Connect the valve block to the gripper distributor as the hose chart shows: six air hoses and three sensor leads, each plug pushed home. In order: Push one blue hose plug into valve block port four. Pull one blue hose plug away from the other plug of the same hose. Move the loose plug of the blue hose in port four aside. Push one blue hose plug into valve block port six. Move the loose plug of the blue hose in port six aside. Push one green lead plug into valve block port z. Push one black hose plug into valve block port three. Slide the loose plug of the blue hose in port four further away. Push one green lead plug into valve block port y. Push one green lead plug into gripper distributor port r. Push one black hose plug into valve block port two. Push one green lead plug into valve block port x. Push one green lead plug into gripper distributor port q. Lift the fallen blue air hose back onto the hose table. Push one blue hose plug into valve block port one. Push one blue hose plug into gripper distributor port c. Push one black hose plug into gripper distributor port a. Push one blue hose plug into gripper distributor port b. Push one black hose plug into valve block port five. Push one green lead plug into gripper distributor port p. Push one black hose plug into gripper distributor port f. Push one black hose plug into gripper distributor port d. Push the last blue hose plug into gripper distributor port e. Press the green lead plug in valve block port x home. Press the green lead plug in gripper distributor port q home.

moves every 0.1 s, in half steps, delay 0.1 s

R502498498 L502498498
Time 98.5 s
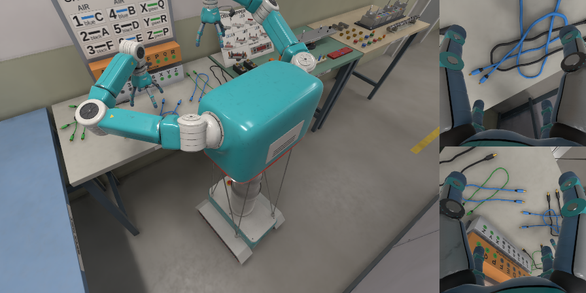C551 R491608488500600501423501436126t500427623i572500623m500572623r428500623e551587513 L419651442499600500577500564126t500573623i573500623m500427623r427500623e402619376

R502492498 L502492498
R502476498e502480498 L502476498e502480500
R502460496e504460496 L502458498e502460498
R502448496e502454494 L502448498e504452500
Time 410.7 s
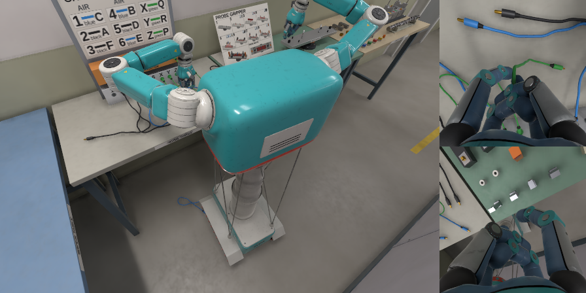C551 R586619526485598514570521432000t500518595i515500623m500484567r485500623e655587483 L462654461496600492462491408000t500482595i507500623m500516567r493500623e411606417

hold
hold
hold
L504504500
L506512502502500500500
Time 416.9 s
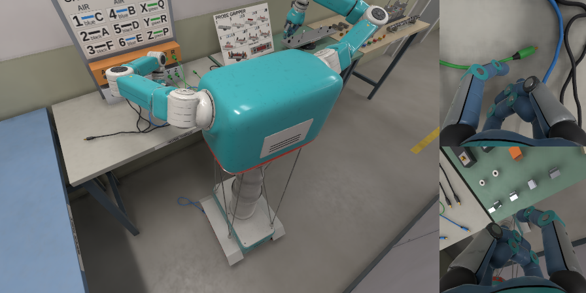C551 R586619526485598514570521432000t500518595i515500623m500484567r485500623e655587483 L425678464496591458492458410000t500482595i515500623m500516567r485500623e412614418

L507506481500524500500
L506508479500528498500
L504512480500522498500
L503516482500514500500
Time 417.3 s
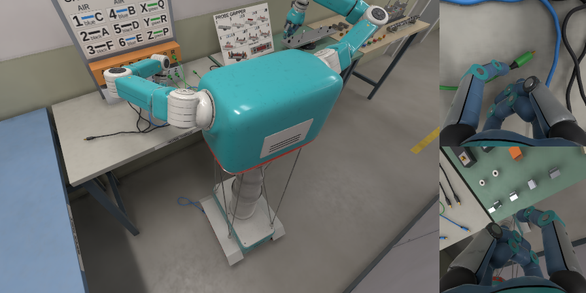C551 R586619526485598514570521432000t500518595i515500623m500484567r485500623e655587483 L426680460490591459477458412000t500482595i515500623m500516567r485500623e411614416

L501516486
L501512492500502500500
L500506494
hold
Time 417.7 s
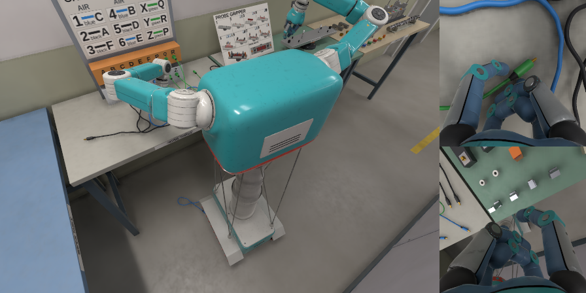C551 R586619526485598514570521432000t500518595i515500623m500484567r485500623e655587483 L426684458488591460473458413000t500482595i515500623m500516567r485500623e410615414

hold
hold
Li493500500r507500500
Li488500495r512500495
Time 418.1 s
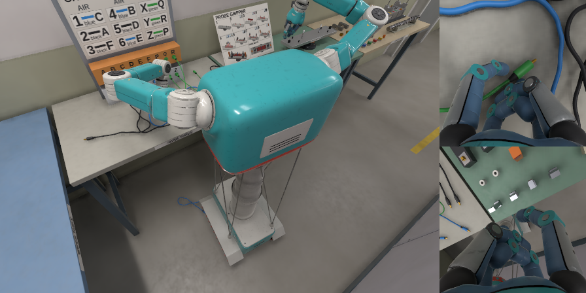C551 R586619526485598514570521432000t500518595i515500623m500484567r485500623e655587483 L426684458488591460473458413000t500482595i514500624m500516567r486500624e410615414

Li487500494r513500494
Li486500492r512500493
Lr509500495
Li493500496
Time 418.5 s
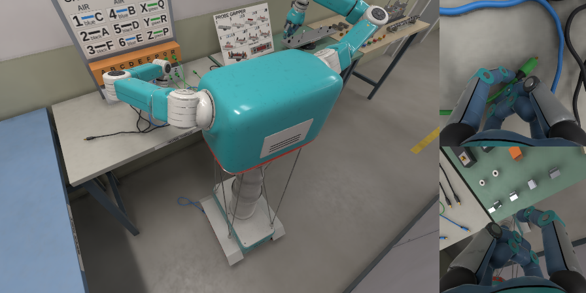C551 R586619526485598514570521432000t500518596i515500623m500484567r485500623e655587483 L426684458488591460473458413000t500482595i504500619m500516567r496500619e410615414

Lr507500496
Li494500496r507500496
hold
hold
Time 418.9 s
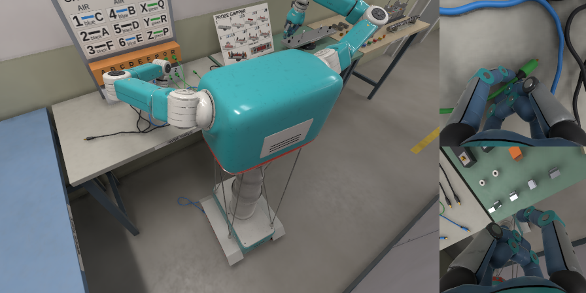C551 R586619526485598514570521432000t500518595i515500623m500484567r485500623e655587483 L426684458488591460473458413000t500482595i505500620m500516567r495500620e410615414

Li507500503r493500503
Li510500504r490500504
Li509500503r490500503
hold
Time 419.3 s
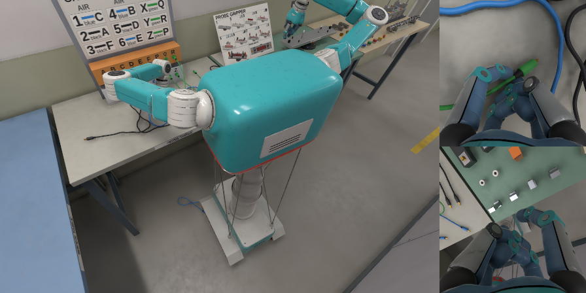C551 R586619526485598514570521432000t500518595i515500623m500484567r485500623e655587483 L426684458488591460473458413000t500482595i511500622m500516567r489500623e410615414

hold
Lr499500500
Li501500500
hold
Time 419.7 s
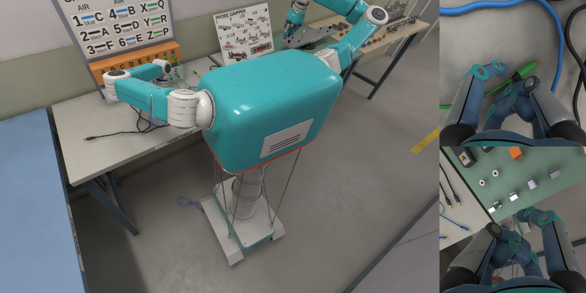C551 R586619526485598514570521432000t500518595i515500623m500484567r485500623e655587483 L426684458488591460473458413000t500482595i514500623m500516567r485500623e410615414

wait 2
L502492500
L502486504
L502480506
L505476510
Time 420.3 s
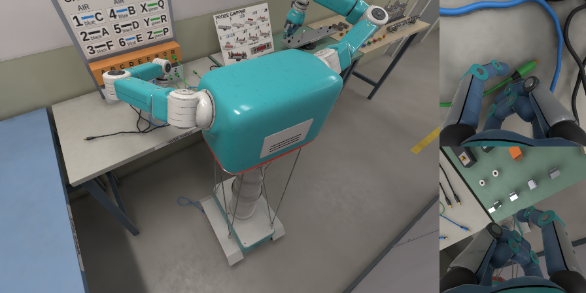C551 R586619526485598514570521432000t500518595i515500623m500484567r485500623e655587483 L426683458488591460474458413000t500482595i515500623m500516567r485500623e410615415

L505478516
L508482519
L507486515
L503490510e507488510
